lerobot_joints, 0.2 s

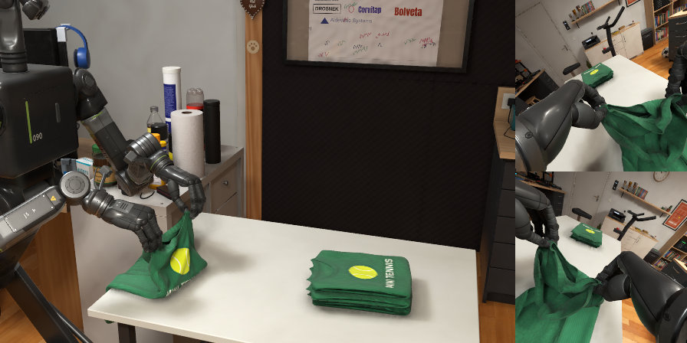R joints 20 40 -38 129 11 -66 60, 444 -125 932, 30 29 -91, 95 0 31, 1, tips 14 36 125, 21 51 126, 2 53 127, -13 47 122, -27 49 109. L joints 24 13 -39 120 -2 -78 48, 469 18 948, 30 -27 -92, -95 1 -31, 0, tips 17 -48 121, 22 -59 126, 5 -54 124, -13 -51 122, -27 -53 110. Torso joints 336. Base. Camera 1073 -1231 1531, -30 90 -32, 95 32 0
{"right_j1.pos": 19.9, "right_j2.pos": 39.9, "right_j3.pos": -38.1, "right_j4.pos": 128.6, "right_j5.pos": 10.6, "right_j6.pos": -65.9, "right_j7.pos": 60.2, "right_grip.pos": 1, "right_thumb_x.pos": 14.1, "right_thumb_y.pos": 35.8, "right_thumb_z.pos": 125.4, "right_index_x.pos": 20.9, "right_index_y.pos": 50.9, "right_index_z.pos": 125.8, "right_middle_x.pos": 2.2, "right_middle_y.pos": 52.6, "right_middle_z.pos": 127.0, "right_ring_x.pos": -12.9, "right_ring_y.pos": 47.2, "right_ring_z.pos": 121.5, "right_little_x.pos": -27.2, "right_little_y.pos": 49.0, "right_little_z.pos": 108.7, "left_j1.pos": 23.8, "left_j2.pos": 13.0, "left_j3.pos": -39.4, "left_j4.pos": 119.6, "left_j5.pos": -1.7, "left_j6.pos": -78.1, "left_j7.pos": 48.2, "left_grip.pos": 0, "left_thumb_x.pos": 17.4, "left_thumb_y.pos": -47.8, "left_thumb_z.pos": 120.6, "left_index_x.pos": 22.2, "left_index_y.pos": -59.1, "left_index_z.pos": 125.8, "left_middle_x.pos": 4.5, "left_middle_y.pos": -54.4, "left_middle_z.pos": 123.9, "left_ring_x.pos": -12.8, "left_ring_y.pos": -51.5, "left_ring_z.pos": 121.5, "left_little_x.pos": -27.2, "left_little_y.pos": -53.1, "left_little_z.pos": 109.6, "t1.pos": 335.9, "forward.pos": 0.0, "left.pos": 0.0, "turn_left.pos": 0.0}

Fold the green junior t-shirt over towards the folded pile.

{"right_j1.pos": 25.9, "right_j2.pos": 38.1, "right_j3.pos": -38.4, "right_j4.pos": 122.5, "right_j5.pos": 16.4, "right_j6.pos": -66.5, "right_j7.pos": 57.3, "right_grip.pos": 0, "right_thumb_x.pos": 19.5, "right_thumb_y.pos": 71.9, "right_thumb_z.pos": 108.5, "right_index_x.pos": 19.0, "right_index_y.pos": 30.9, "right_index_z.pos": 116.5, "right_middle_x.pos": 4.5, "right_middle_y.pos": 40.6, "right_middle_z.pos": 120.9, "right_ring_x.pos": -12.9, "right_ring_y.pos": 47.1, "right_ring_z.pos": 121.5, "right_little_x.pos": -27.0, "right_little_y.pos": 49.8, "right_little_z.pos": 108.7, "left_j1.pos": 29.4, "left_j2.pos": 11.9, "left_j3.pos": -38.2, "left_j4.pos": 112.6, "left_j5.pos": 3.5, "left_j6.pos": -77.9, "left_j7.pos": 47.5, "left_grip.pos": 0, "left_thumb_x.pos": 19.0, "left_thumb_y.pos": -65.7, "left_thumb_z.pos": 111.3, "left_index_x.pos": 20.1, "left_index_y.pos": -41.0, "left_index_z.pos": 118.3, "left_middle_x.pos": 4.8, "left_middle_y.pos": -48.8, "left_middle_z.pos": 121.0, "left_ring_x.pos": -12.8, "left_ring_y.pos": -52.0, "left_ring_z.pos": 121.5, "left_little_x.pos": -27.1, "left_little_y.pos": -53.1, "left_little_z.pos": 109.6, "t1.pos": 336.3, "forward.pos": 0.0, "left.pos": 0.0, "turn_left.pos": 0.0}
